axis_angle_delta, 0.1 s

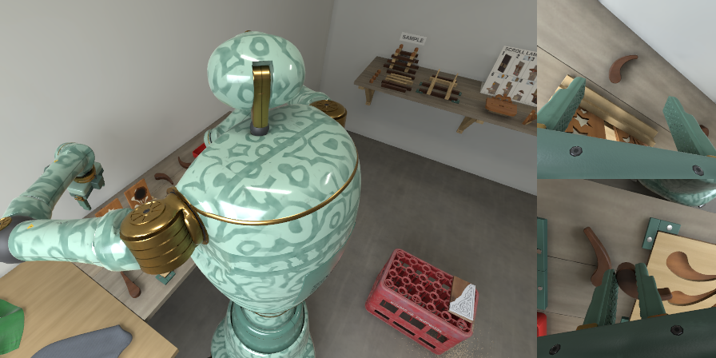R 351 -121 891, -2 -2 -100, -61 79 0, 20. L 581 248 940, 28 1 -96, 58 -80 16, 85. Base. Camera -262 324 1667, 47 -53 -71, -73 -69 3

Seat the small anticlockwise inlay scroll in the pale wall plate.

right position: 3.2 3.9 -1.1; rotation: 0.05 -0.03 -1.00 9.6; gripper: 1.0
left position: 0.3 -0.4 -3.1; rotation: 0.03 0.80 0.60 9.1; gripper: 8.5
base: 0.0 0.0 0.0
